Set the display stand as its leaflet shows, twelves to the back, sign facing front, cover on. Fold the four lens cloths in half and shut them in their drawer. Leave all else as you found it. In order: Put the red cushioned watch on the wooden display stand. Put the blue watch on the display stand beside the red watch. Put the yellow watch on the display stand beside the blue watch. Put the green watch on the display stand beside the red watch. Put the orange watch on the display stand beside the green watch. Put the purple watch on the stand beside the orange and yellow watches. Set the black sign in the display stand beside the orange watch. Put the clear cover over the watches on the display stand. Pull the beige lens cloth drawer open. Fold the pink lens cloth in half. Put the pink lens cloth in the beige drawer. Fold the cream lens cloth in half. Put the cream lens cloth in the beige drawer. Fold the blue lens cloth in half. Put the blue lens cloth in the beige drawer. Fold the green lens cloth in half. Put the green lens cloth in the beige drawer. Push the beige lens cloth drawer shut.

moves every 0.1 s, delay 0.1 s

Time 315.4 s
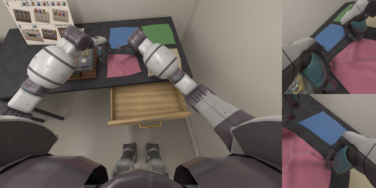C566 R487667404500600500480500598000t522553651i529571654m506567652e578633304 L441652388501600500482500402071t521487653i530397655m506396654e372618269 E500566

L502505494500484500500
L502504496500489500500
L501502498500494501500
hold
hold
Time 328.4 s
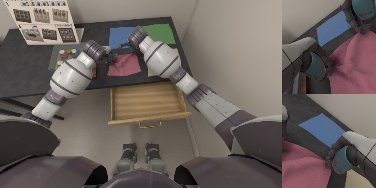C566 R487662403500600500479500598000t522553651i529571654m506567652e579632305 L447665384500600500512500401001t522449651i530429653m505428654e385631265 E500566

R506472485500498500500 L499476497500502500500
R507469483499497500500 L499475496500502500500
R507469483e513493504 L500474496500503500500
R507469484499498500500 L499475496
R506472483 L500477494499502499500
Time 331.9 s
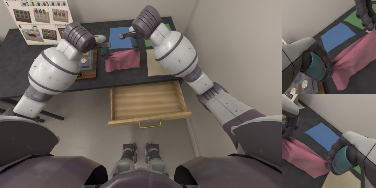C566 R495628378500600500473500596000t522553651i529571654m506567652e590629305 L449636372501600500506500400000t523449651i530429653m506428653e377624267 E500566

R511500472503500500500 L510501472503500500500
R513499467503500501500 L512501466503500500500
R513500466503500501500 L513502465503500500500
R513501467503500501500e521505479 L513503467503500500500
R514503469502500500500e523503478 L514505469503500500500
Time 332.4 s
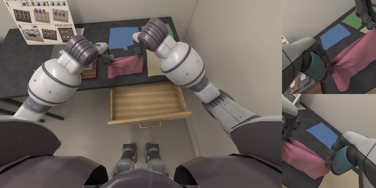C566 R501628366498600505474495596000t522553651i529571654m506567652e598633296 L454637359500600505506505400000t523449651i530429653m506428653e375626258 E500566

R516506473503500500500e524503475 L516507473503500500500
R518508476504500501500 L519509476503500501500
R520512477504500501500 L520512477503500501500
R519510480503500501500 L520510479504500500500
R512506488502500500500 L512507487503500500500
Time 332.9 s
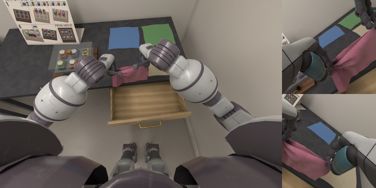C566 R510631352497599512474488596000t522553651i529571654m506567652e612634281 L463641345499599511506511401000t523449651i530429653m506428653e378631248 E500566

R504503495
L499501501
hold
hold
hold
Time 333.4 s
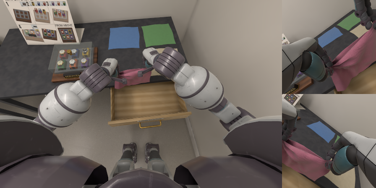C566 R513633348497599514474486595000t522553651i529571654m506567652e617634276 L466642342499599514506514401000t523449651i530429653m506428653e380633245 E500566

R501499499 L501500499
R501499500
L500500500
hold
hold
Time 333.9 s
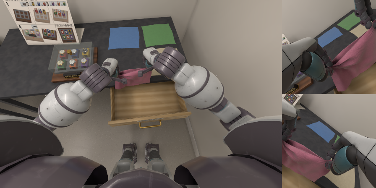C566 R513632349497599514474486595000t522553651i529571654m506567652e617634277 L466642342499599514506514401000t523449651i530429653m506428653e380633246 E500566

hold
R508506492502500501500 L508506492502500500500e502503494
R516512484504500501500 L516512484504500500500e506507486
R519520482506500501500 L519519482506500500500
R518522486507500502500 L517522486507500500500
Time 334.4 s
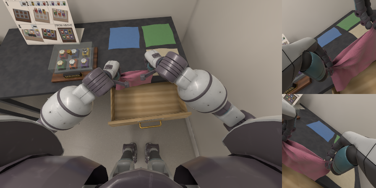C566 R516635345496599516474484595000t522553651i529571654m506567653e622634270 L470645339499599516506516402000t523449651i530429653m506428653e381634242 E500566

R515528489506500502500 L514528490506500501500
R512528493506500502500 L512529492506500500500
R508526495505499501500e516494471 L508526495505500500500e503503481
R505522496504500501500e511495480 L504523496504500500500e500500486
R502520498e505499485 L502520498e499499490
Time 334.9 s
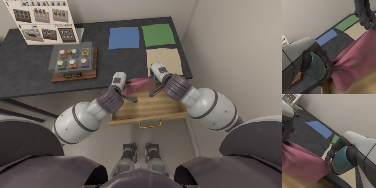C566 R523648341493596526474473593000t522553651i529571654m506567653e634631252 L476658335498596527506527404000t523449651i530429653m506428653e385638231 E500566

R501519499502500500500 L500520498502500500500e499499490
R500518499 L500518499
R500517499501500500500 L500517499501500500500
R500511499501500501500 L500512500501500500500
R501507500 L500507500
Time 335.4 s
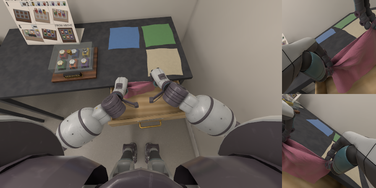C566 R523657341493595529474470592000t522553651i529571654m506567653e635631246 L477668334498595530506530405000t523449651i530429653m506428653e385638227 E500566

hold
R500501500
L500500500
hold
hold
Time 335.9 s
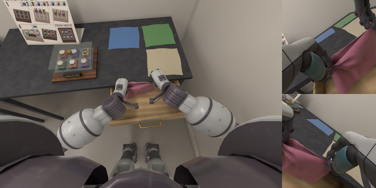C566 R524659341492595529475469592000t522553651i529571654m506567653e635631244 L477669334498595531506531405000t523449651i530429653m506428653e385638226 E500566

hold
hold
R499500501 L500500501
hold
hold
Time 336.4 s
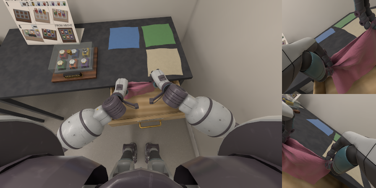C566 R523659341492595529475469592000t522553651i529571654m506567653e635631244 L477669334498595531506531405000t523449651i530429653m506428653e385638226 E500566

hold
hold
hold
R501500499
R501502497 L500501500501500500500
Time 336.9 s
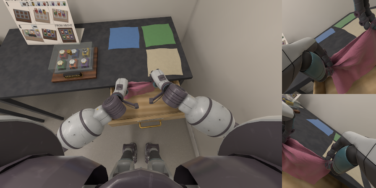C566 R523659341492595529475469592000t522553651i529571654m506567653e635631245 L477669334498595531506531405000t523449651i530429653m506428653e385638226 E500566

R501505493499500499500 L500504499
R501508490498500499500 L501506498501500500500
R501509488497500499500 L501506498502500500500
R502510488497500500500 L501506498
R502510488497500499500 L501507498501500500500
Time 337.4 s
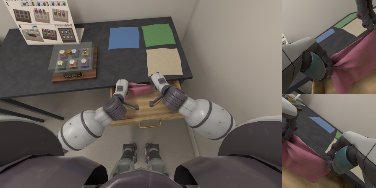C566 R524662336493596527474473593000t522553651i529571654m506567653e635631242 L477672334498594533506533406000t523449651i530429653m506428653e385638224 E500566

R502510488497500499500 L502507498502500500500
R501509489497500499500 L501507498
R501510490497500499500e503498498 L501506498502500500500
R501510491497500499500 L500506498
R502511492497500499500 L500507499501500500500
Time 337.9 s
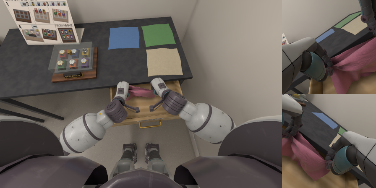C566 R525667330495597522474478594000t522553651i529571654m506567653e636630239 L478675333498594535505535407000t523449651i530429653m506428653e386639221 E500566

R501511492496500500500 L500507499501500500500e499499498
R501510492497500500500 L501507498502500500500e500499498
R501506495498500499500
R501504497 L500503499
R500501499
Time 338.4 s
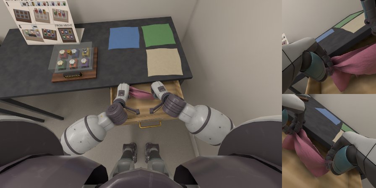C566 R526672327496598517474482595000t522553651i529571654m506567653e637630238 L478678332498593537505537407000t523449651i530429653m506428653e386638220 E500566

hold
hold
hold
hold
hold
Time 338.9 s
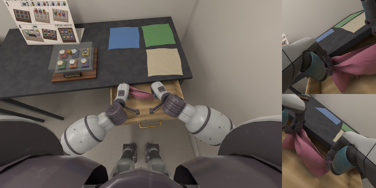C566 R526672326496598517474483595000t522553651i529571654m506567653e637630237 L478678332498593537505537407000t523449651i530429653m506428653e386638220 E500566

hold
hold
hold
hold
hold
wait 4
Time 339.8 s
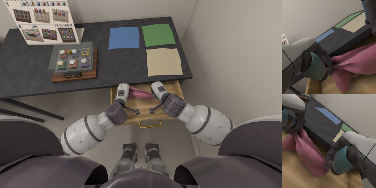C566 R526672326496598517474483595000t522553651i529571654m506567653e637630237 L478678332498593537505537407000t523449651i530429653m506431652e386638220 E500566

hold
hold
hold
hold
hold
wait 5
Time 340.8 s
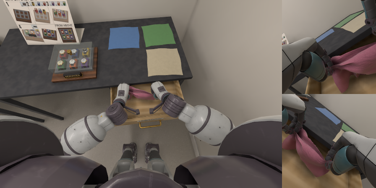C566 R526672326496598517474483595000t522553651i529571654m506567653e637630237 L478678332498593537505537407000t523448651i530429653m506431652e386638220 E500566

hold
hold
hold
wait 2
R500501501
R500501503501500501500
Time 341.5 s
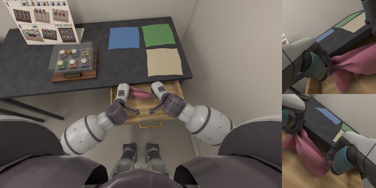C566 R526672326496598517474483595000t522553651i529571654m506567653e637630237 L478678332498593537505537407000t523448651i530429653m506431652e386638220 E500566

R499503506502500501500 L500501501
R499505509503500501500 L500503501501500500500
R499506511503500501500 L500503501
R499506512504500501500 L499503501
R498506512504500501500 L499503501501500500500
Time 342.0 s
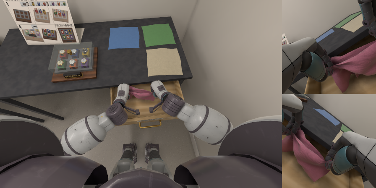C566 R525674331494598521474478594000t522553651i529571654m506567653e636631237 L478679333498592538505538408000t523448651i530429653m506431652e386639219 E500566

R498508511504500501500 L499504501
R498509509504500501500 L500506500501500500500
R500512507504500501500 L500507500
R500513505503500501500 L500508499501500500500
R500512504503500501500 L499507499
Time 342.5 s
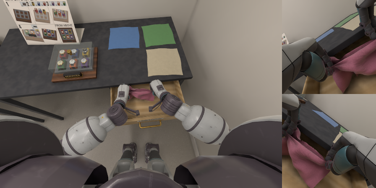C566 R524679336492596527474472592000t522553651i529571654m506567653e634633236 L478682333498592539505540408000t523448651i530429653m506431652e387639219 E500566

R499508503e498502498 L499505499501500500500
R500505502502500500500e499501500 L500503500
R500502501
hold
hold
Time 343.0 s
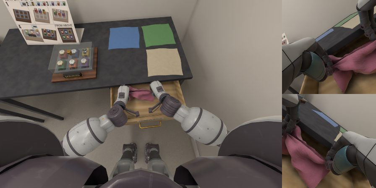C566 R524682337492595530474469591000t522553651i529571654m506567653e633634234 L478683333498591541505541409000t523448651i530429653m506431652e387639217 E500566

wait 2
R500500499 L500501498
R500501498499500500500 L500501496499500500500
R501502495499501500500 L501501492497499500500
R501503493499501500500 L502502489496499500500
R501504491499501500500 L503503486495499500500e499499498
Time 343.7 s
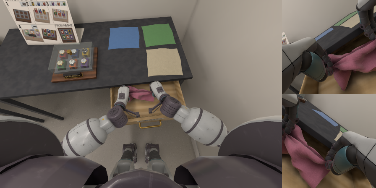C566 R524683335492595529475470592000t522553651i529571654m506567653e633634234 L478684330498592538506538408000t523448651i530429653m506431652e387639216 E500566

R502504491498501499500 L502503485494499500500
R502504491 L502503486494499500500
R502505491498501499500 L502504485494499500500
R502506491498501500500 L503504485494500499500
R501506491498501500500 L503505485494500499500
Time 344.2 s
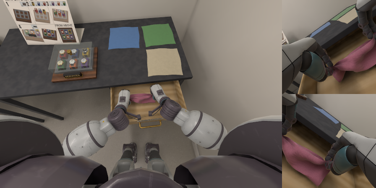C566 R525685331494596527476473593000t522553651i529571654m506567653e633634231 L479686323498596529508529405000t523448651i530429653m506431652e388639215 E500566

R501508490498500499500 L503507484494499500500
R501508490498500499500 L503507484494499500500
R502508490498501499500 L503507484493499500500
R502507490497501500500 L502506486493499500500e501501499
R502508491 L502507487494499500500
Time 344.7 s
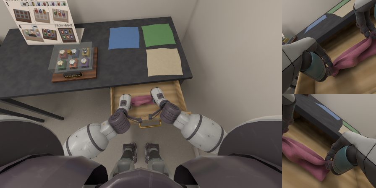C566 R526689326495597523477476594000t522553651i529571654m506567653e633633228 L481690314498598518509518402000t522448651i530429653m506431652e389639212 E500566

R502508493498500499500e503498500 L502507489495500500500
R501508493497500499500 L503508489495500499500
R501507494 L502507490495499499500
R502507494498500500500 L502507491495499500500
R502507494498500499500 L502507491496499500500
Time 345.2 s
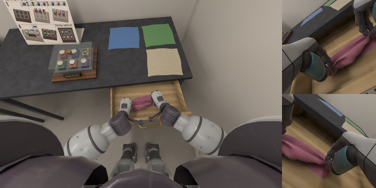C566 R527693321495598519477480595000t522553651i529571654m506567653e634633226 L482693308499600509511509401000t522448651i530429653m506431652e390639210 E500566

R501505496498500499500 L501505494497499500500
R500503498 L500503496
L500501499499500500500
Lt501489496
hold
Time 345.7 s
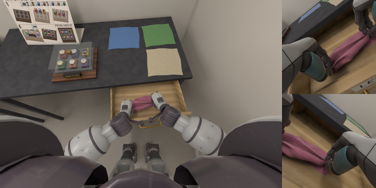C566 R528695320496598517477482596000t522553651i529571654m506567653e634633226 L483695305499600505512505401000t522448651i530429653m506431652e391640209 E500566

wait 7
R500498500 L500498501
R499494501 L499495503500501500500
R498487504499499500500 L498489506501502500500e493497508
R497481506 L496484508501502500500e492496510
R497478507498499500500 L496481510501502500500e492496511
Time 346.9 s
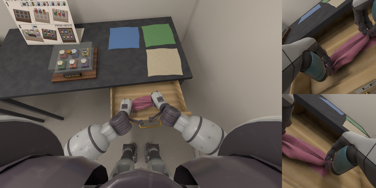C566 R527692321496599517476483596000t522553651i529571654m506567653e634632227 L482693306499600506510506401000t522448651i530429653m506431652e390640211 E500566

R496477507498499500500 L496480510500502500500
R495474508498498499500 L495478511500502500500
R494471509 L494476513501502500500
R491464513e496503524 L491471517
R488458516e492505529 L488467521501501500500
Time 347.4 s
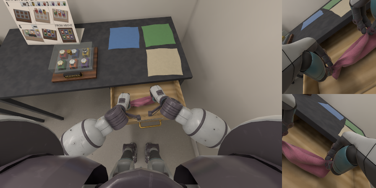C566 R525679325497599514474486595000t522553651i529571654m506567653e634632235 L480682312500600507507507400000t522448651i530429653m506431652e386638217 E500566

R487454519499500500500e487507533 L487464523501500500500t501489496
R486454519e483509535 L487463524502500500500
R486454519e481509537 L487464523
R486456518e479508538 L486466523
R485461519499500500500 L486469524
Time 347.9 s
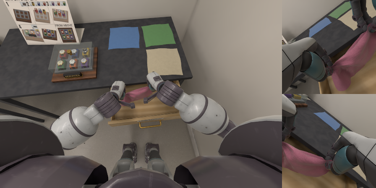C566 R518657333497599513474486595000t522553651i529571654m506567653e627636251 L473664323500600509506509401000t522448651i530429653m506431652e381635227 E500566

R484467519498500500500 L485473523
R484471520497500500500 L485476522499500500500
R484472520497500499500 L485476522498500500500
R484474520 L485478523e492490526
R484476521498500499500 L485480524498500500500e492490524
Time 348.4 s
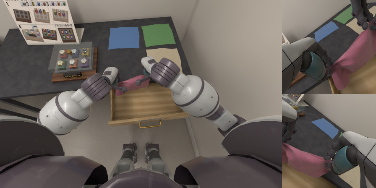C566 R510639343497599510474489596000t522553651i529571654m506567653e613639271 L465650335500600508506508401000t522448651i530429653m506431652e378632239 E500566

R485484525497500499500 L486487527498500500500e496492522
R486491529496500499500 L487492530497500500500e499493521
R488498531496500499500 L488499531497500500500e500495520
R488499533497500500500 L488499533497500500500
R488501533497500500500 L488501532497500500500
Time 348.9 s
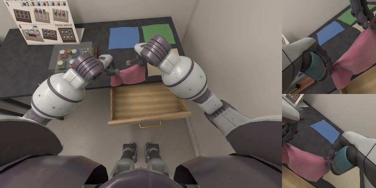C566 R502632356499600505473495596000t522553651i529571654m506567652e600637288 L458644349500600504506504400000t522448651i530429653m506431652e375628251 E500566

R488501532497500500500 L488500531498500500500
R490505530e488492518 L490504526
R492510528 L493507522
R494513526500500500500 L495509519
R495513524 L495508517
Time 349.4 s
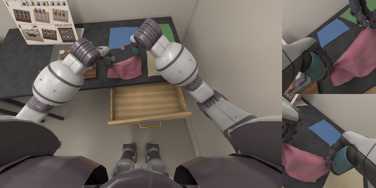C566 R497635372500600500473500596000t522553651i529571654m506567652e592634297 L452645363500600500506500400000t522448651i530429653m506431652e377626259 E500566

R497509516 L497506510
L499502504
L500500500500500500500
hold
R500501499501500500500 L500500499
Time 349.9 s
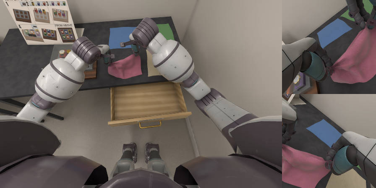C566 R495638379500600500473500596000t522553651i529571654m506567652e590633299 L451648368500600500506500400000t522448651i530429653m506431652e377627260 E500566

hold
hold
hold
hold
hold
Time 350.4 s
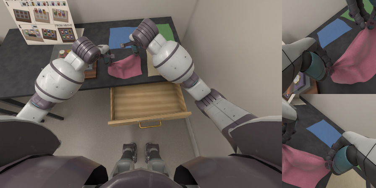C566 R495638379500600500473500596000t522553651i529571654m506567652e590633299 L451648368500600500506500400000t522448651i530429653m506431652e377627260 E500566

hold
hold
hold
hold
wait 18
R500501502 L500501501
